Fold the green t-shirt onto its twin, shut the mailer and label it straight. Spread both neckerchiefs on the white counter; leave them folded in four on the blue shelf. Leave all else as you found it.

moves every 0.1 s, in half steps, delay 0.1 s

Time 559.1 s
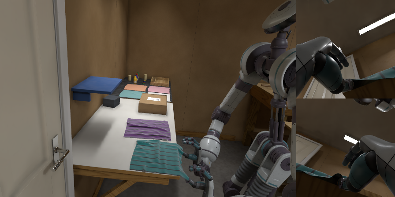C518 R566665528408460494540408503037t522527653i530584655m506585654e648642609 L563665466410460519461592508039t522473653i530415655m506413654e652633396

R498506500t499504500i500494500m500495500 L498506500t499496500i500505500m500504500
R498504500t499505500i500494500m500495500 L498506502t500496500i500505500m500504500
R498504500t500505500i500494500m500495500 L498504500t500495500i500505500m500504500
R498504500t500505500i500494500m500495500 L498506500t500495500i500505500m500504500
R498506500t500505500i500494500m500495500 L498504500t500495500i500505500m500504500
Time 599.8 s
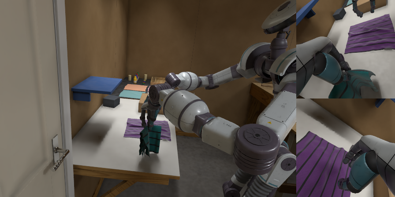C518 R520634595500600500400500508046t521525653i530591654m506591654e636592664 L510619499501600500550500414000t521453654i530435655m505438654e585577384

L493474513500478502500
L495476514500480502500
L495476514498480500500
L493478515498478500500
L493478517500478502500
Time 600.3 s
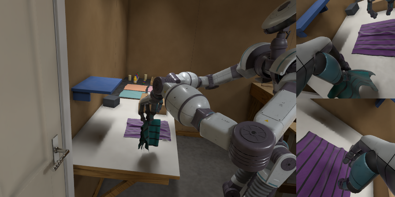C518 R520634595500600500400500508046t521525653i530591654m506591654e636592664 L508612503501600500566500425000t521453654i530435655m505438654e583576386

L493478517500478502500
L493476517500478500500e483492517
L493476517500478500500e481490519
L493476517500478500500
L493478519500480502500
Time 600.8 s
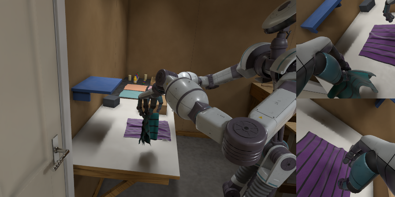C518 R519634595500600500400500508046t521525653i530591654m506591654e636591664 L506606507500600500580500440000t520453654i530435655m505438654e579575390

L493474517500480504500
L493470517500478504500
L493472519500478504500
L493472521500480504500
L493472521500480504500
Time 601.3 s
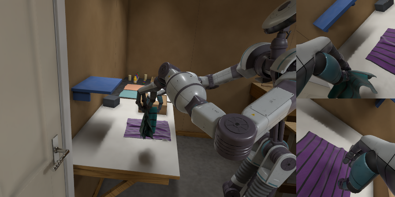C518 R520634595500600500400500508046t521525653i530591654m506591654e636591664 L504599511498600501590503456000t520453654i530435655m505438654e574574396

L492472523500478504500
L492472523500478504500
L492474523500480504500
L491474521500482502500
L493478521500482502500e478486532
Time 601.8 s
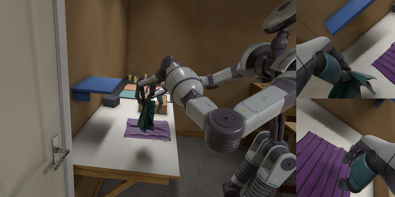C518 R520634595500600500400500508046t521525653i530591654m506591654e636591664 L502592517495600501596506474000t520453654i530436655m505438654e568573405

L493478519500484504500
L493480517500486504500
L495484514500488502500
L495484514500488502500
L495486512500490502500
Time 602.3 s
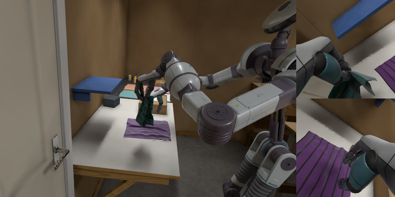C518 R520635595500600500400500508046t521525653i530591654m506591654e636591664 L500587522492600501599508487000t520453654i530436655m505438654e564571412

L497488510500492502500
L499492508498494500500
L498494504
hold
hold
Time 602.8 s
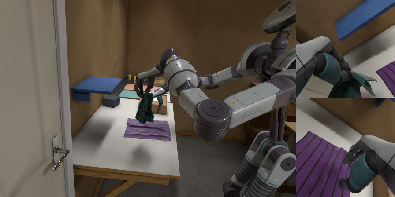C518 R520634595500600500400500508046t521525653i530591654m506591654e636591664 L500584524492600500599508493000t520453654i530436655m505438654e561570417

hold
hold
hold
hold
hold
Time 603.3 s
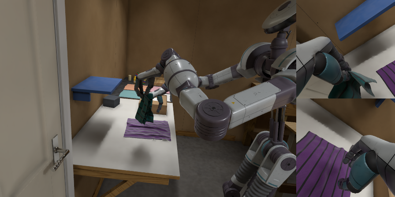C518 R520634595500600500400500508046t521525653i530591654m506591654e636591664 L500584524492600500599508492000t520453654i530436655m505438654e561570417

hold
hold
hold
hold
R500500498 L500500496 B500499500
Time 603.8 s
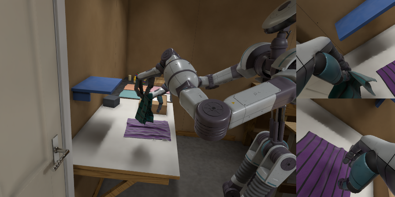C518 R520634595500600500400500508046t521525653i530591654m506591654e636591664 L500584524492600500599508492000t520453654i530436655m505438654e561570417

R500500494 L500500494 B500497500
R499500492 L501500492 B500496500
R501500490 L501500492 B501495500
R501500488 L499500488 B501493500
R499500484 L499500484 B501492500
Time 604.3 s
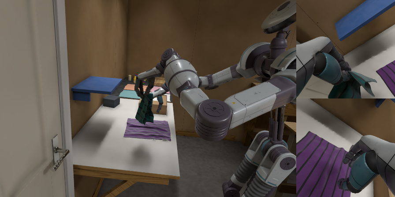C518 R520634594500600500400500508046t521525653i530591654m506591654e636592665 L500584524492600500599508492000t520453654i530436655m505438654e562570417

R499502484 L501500482 B501491500
R501500480 L501500480 B501490500
R500500476 L500500478 B501489500
R500500476 L500500476 B501488500
R500500474 L500498474 B501487499
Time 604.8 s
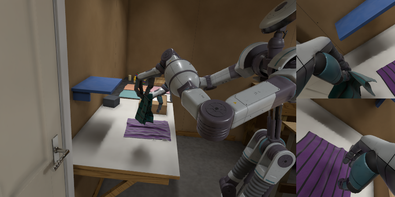C518 R519635594500600500400500508046t521525653i530591654m506591654e633595667 L500585523492600500599508493000t520453654i530436655m505438654e564570417

R500498472 L500500472 B501486499
R502500470 L500502472e512494471 B501485500
R502500470 L502500470 B501484500
R500500468 L502498468 B501484500
R500500468 L500500468 B502483500
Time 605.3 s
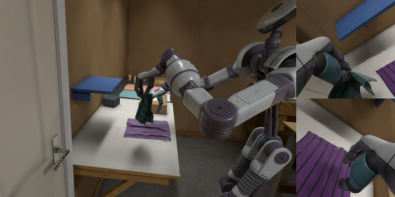C518 R520634595500600500400500508046t521525653i530591654m506591654e630598671 L500585524492600500599508492000t520453654i530436655m505438654e567569418

R502502468 L500500466 B502483500
R502502466 L500502466 B502483500
R500500466 L502500466 B501483500
R499498464 L501500464 B501482500
R501498464500498500500 L501498464 B501482500
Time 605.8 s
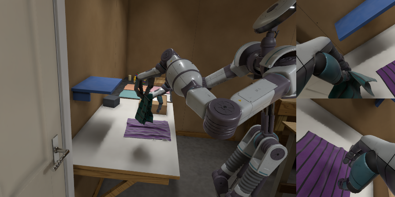C518 R519635595500600500400500508046t521525653i530591654m506591654e625602675 L500585524492600500599508492000t520453654i530436655m505438654e571569420

R502500468e481506483 L502500466 B502483499
R500502468 L500500468 B502483499
R500500468 L498502468e518492473 B502484500
R502500468 L500500468e518490473 B501484500
R502500468 L502498468e518492475 B501485500
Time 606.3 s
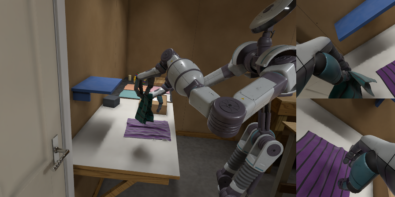C518 R519634596500600500400500507046t521525653i530591654m506591654e621605679 L499585524492600500599508492000t520453654i530436655m505438654e576568422

R502500470 L502500470e518496477 B501485500
R500498472 L502500474 B501486500
R498500474 L500502474 B501487500
R500502476 L500502476 B501488500
R500500478 L500498478 B501489500
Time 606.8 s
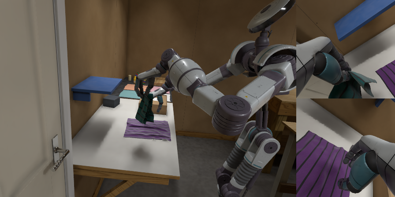C518 R520635596500600500400500507046t521525653i530591654m506591654e617607682 L500585524492600500599508492000t520453654i530436655m505438654e580567423

R501498480 L500498478 B501490500
R501500482 L501500482 B501491500
R501500484 L499500484 B501492500
R501502488 L499500488 B501493499
R499500490 L499500490 B500495499
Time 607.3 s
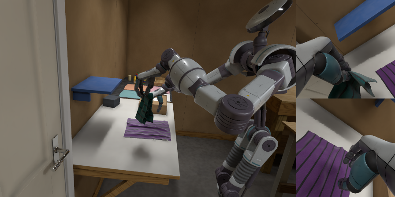C518 R520634596500600500400500507046t521525653i530591654m506591654e614609683 L500584525492600500599508492000t520453654i530436655m505438654e583566425

R499500492 L501500492 B500496500
L502500494
hold
hold
hold
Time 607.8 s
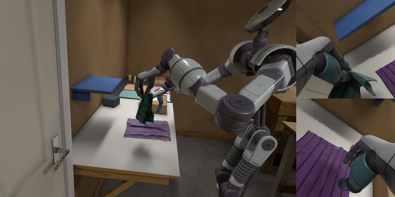C518 R520634596500600500400500507046t521525653i530591654m506591654e614609684 L500585525492600500599508492000t520453654i530436655m505438654e584566426

R500500500
hold
hold
hold
hold
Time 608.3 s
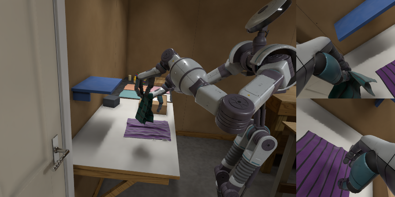C518 R520634596500600500400500507046t521525653i530591654m506591654e614609684 L500585525492600500599508492000t520453654i530436655m505438654e584566426

L496496504
L495490508
L491486513
L489482517
L486478521500500498500
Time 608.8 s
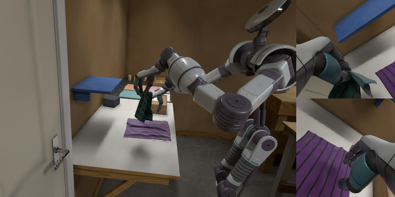C518 R520634596500600500400500507046t521525653i530591654m506591654e614609684 L498583527492600500599508492000t520453654i530436655m505438654e583566427

L482476523
L478476526
L476476528
L474476526500498498500
L474478526
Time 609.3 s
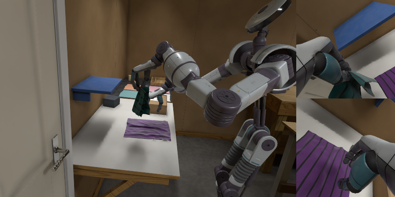C518 R520634596500600500400500507046t521525653i530591654m506591654e614609684 L493576533493600500599507492000t520453654i530436655m505438654e575564434

L472480524
L472486524500500500500
L470488524500500498500
L468488524
L468490524500500498500
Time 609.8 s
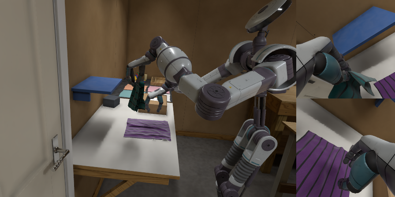C518 R520634596500600500400500507046t521525653i530591654m506591654e614609684 L485572540495600500600505493000t520453654i530436655m505438654e568562443

L468494522500500498500e478486530
L466492523500500498500
L463492521500500498500
L463496521500500498500
L465496519500500498500
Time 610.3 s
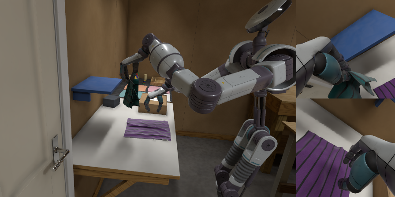C518 R520634596500600500400500507046t521525653i530591654m506591654e614609684 L476570545498600500600502493000t520453654i530436655m505438654e562559452

L471498516500500498500
L475498512
L481500509500500500500
L484498507
hold
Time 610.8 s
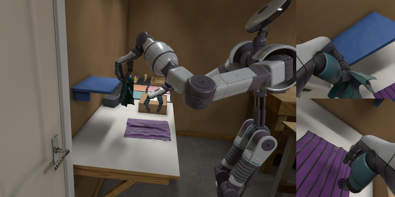C518 R520634596500600500400500507046t521525653i530591654m506591654e614609684 L470570549500600500600500493000t520453654i530436655m505438654e558557459

hold
L500500500
hold
hold
hold
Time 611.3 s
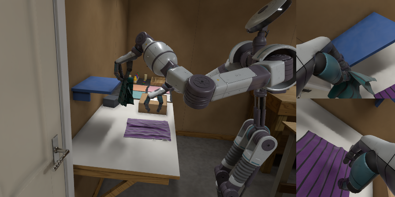C518 R520634596500600500400500507046t521525653i530591654m506591654e614609684 L469569549500600500600500493000t520453654i530436655m505438654e558557460

hold
hold
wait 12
L498502500
L494504500500500498500
L492506501
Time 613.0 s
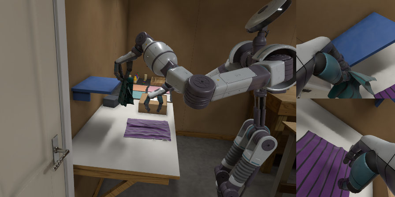C518 R520634596500600500400500507046t521525653i530591654m506591654e614609684 L469570549499600500600501493000t520453654i530436655m505438654e558557460

L490508501
L488510501
L486510501
L484510501
L482512501
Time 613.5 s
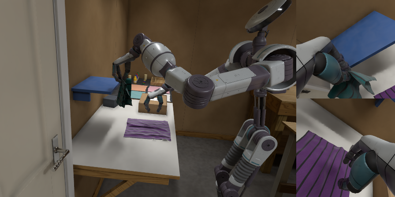C518 R520634596500600500400500507046t521525653i530591654m506591654e614609684 L466572550500600500600500493000t520453654i530436655m505438654e557558462

L480514501
L478512502
L478510502
L478508502
L478508500
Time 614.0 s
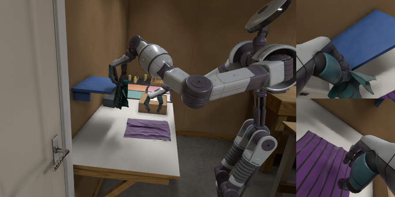C518 R520634596500600500400500507046t521525653i530591654m506591654e614609684 L461575550501600500600499493000t520453654i530436655m505438654e556558465

L478506502e497492508
L478506502
L478504502
L478508502
L478506502
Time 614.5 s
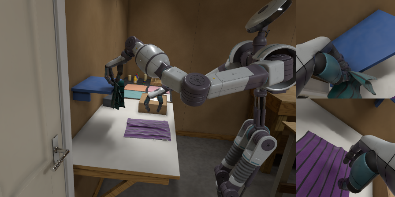C518 R520634596500600500400500507046t521525653i530591654m506591654e614609684 L455576550501600500600499493000t520453654i530436655m505438654e555557468

L476502502
L476504502
L476504502
L476502502
L476502502
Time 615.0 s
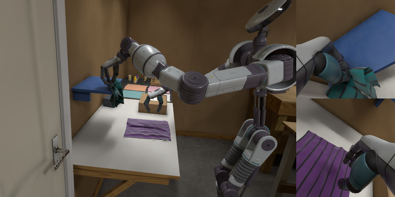C518 R520634596500600500400500507046t521525653i530591654m506591654e614609684 L448577551501600500600499493000t520453654i530436655m505438654e554556472

L478502502
L480502501
L482500503
L482500501
L486502501
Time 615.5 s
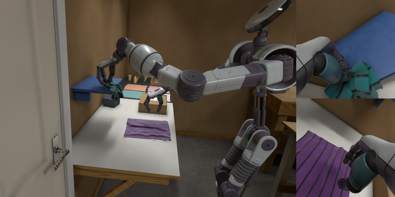C518 R520634596500600500400500507046t521525653i530591654m506591654e614609684 L443578551501600500600499493000t520453654i530436655m505438654e552555476

L488502501
L492500501
L496500500500500500500
hold
hold
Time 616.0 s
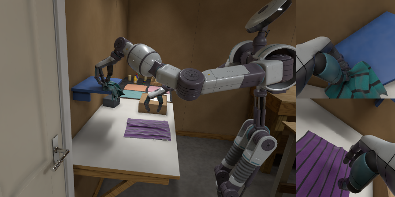C518 R520634596500600500400500507046t521525653i530591654m506591654e614609684 L440578551501600500600499493000t520453654i530436655m505438654e551554478

hold
hold
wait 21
L498500500
L496498500
L492496501
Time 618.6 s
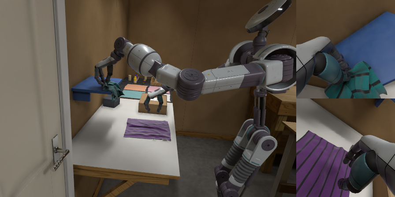C518 R520634596500600500400500507046t521525653i530591654m506591654e614609684 L440578551501600500600499493000t520453654i530436655m505438654e551554478

L488494501
L484492499
L482490499
L480490499
L478490500
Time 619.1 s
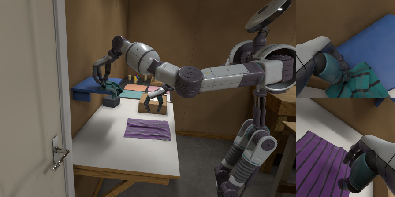C518 R520634596500600500400500507046t521525653i530591654m506591654e614609684 L436576551501600500600499493000t520453654i530436655m505438654e550552481

L476494502
L476496502
L476500502
L476500502500500500500
L476502502
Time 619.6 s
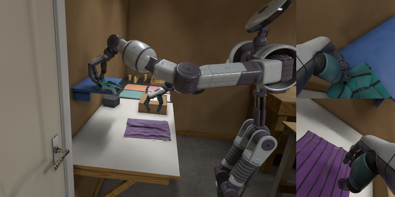C518 R520634596500600500400500507046t521525653i530591654m506591654e614609684 L430575552501600500600499493000t520453654i530436655m505438654e549549487

L476502502500500498500
L476504504
L478506502500500498500
L482508501
L486504501
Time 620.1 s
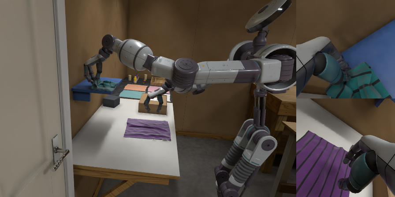C518 R520634596500600500400500507046t521525653i530591654m506591654e614609684 L424576552503600500600497493000t520453654i530436655m505438654e547545496

L490502503498500500500
L494502500
hold
hold
hold
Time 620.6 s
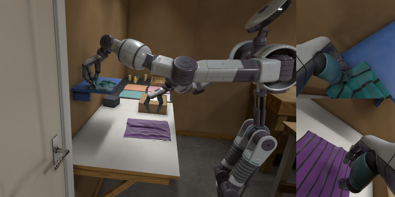C518 R520634596500600500400500507046t521525653i530591654m506591654e614609684 L422576552503600500600497493000t520453654i530436655m505438654e547544500

hold
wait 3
L498502500500500502500
L496504500
L494506500502500502500
L494504500502500504500
